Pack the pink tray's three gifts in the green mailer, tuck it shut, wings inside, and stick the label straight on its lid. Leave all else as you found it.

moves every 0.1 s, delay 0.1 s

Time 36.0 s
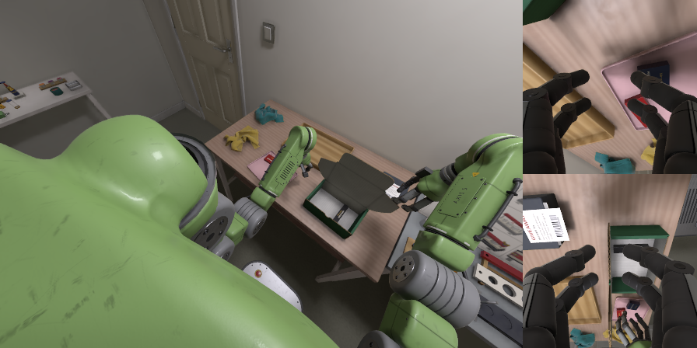C556 R617631314490599510430501428029t518477647i518522646m482522646r482478646e578599251 L536664369510597522404515475044t518530647i518469647m482470647r482530647e487629298

L472503531498482502500
L473503530497482503500
L474502530497482504500
L474502529497482505500
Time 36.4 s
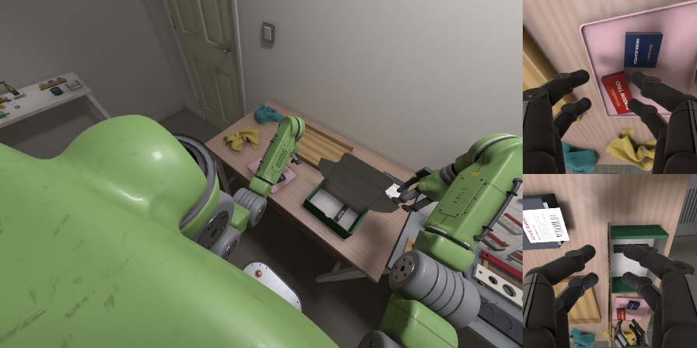C556 R617631314490599511430501428029t518477647i518522646m482522646r482478646e579599251 L524666383501598519415511449044t518530647i518469647m482470647r482530647e488626308

L475502528497482506500
L476502527497483506500
L480502522498486504500
L486501515499490503500
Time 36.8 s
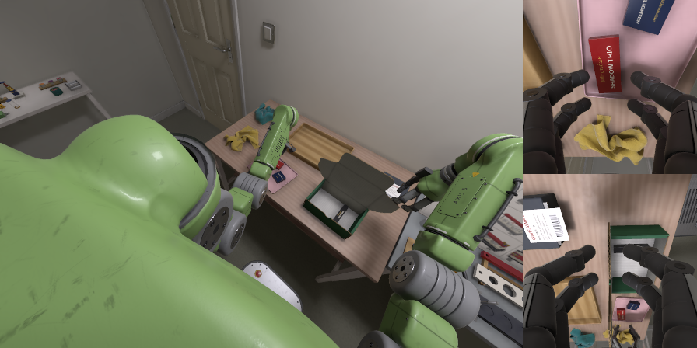C556 R617631314490599511430501428029t518477647i518522646m482522646r482478646e578599251 L513667395489599512430501429044t518530647i518469647m482470647r482530647e490621319

L492499507
hold
hold
hold
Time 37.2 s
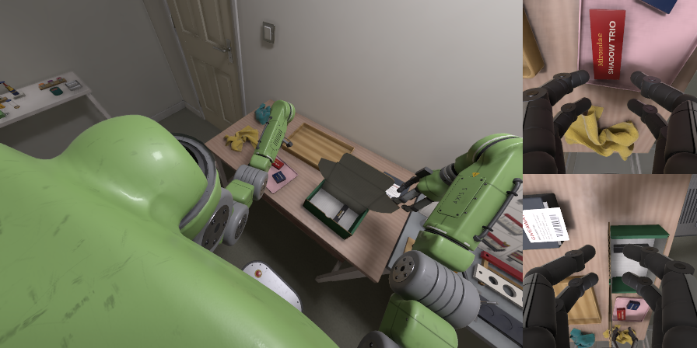C556 R616631314490599510430501428029t518477647i518522646m482522646r482478646e578599251 L510668398487599511435499424044t518530647i518469647m482470647r482530647e490620321

hold
R500499499 L500500499
L500503499500499500500t500505500i500496500m500495500r500505500
L500508499499499499500t500506500i500494500m500494500r500506500
